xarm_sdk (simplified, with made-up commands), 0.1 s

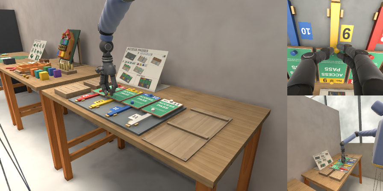R 704 -137 59, 0 0 -100, -8 100 0, 6, tips 0 -15 177, 15 13 178, -15 15 177. Base. Camera 111 -1090 444, 63 70 -35, 74 -67 -1
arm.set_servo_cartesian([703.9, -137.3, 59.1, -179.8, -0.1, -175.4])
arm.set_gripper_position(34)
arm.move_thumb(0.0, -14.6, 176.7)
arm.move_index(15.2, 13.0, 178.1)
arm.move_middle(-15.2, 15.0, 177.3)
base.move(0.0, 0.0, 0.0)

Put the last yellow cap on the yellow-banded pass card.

arm.set_servo_cartesian([722.1, -141.7, 56.6, -179.8, -0.2, -175.3])
arm.set_gripper_position(0)
arm.move_thumb(0.0, -7.4, 174.1)
arm.move_index(15.2, 7.8, 176.2)
arm.move_middle(-15.2, 10.2, 175.4)
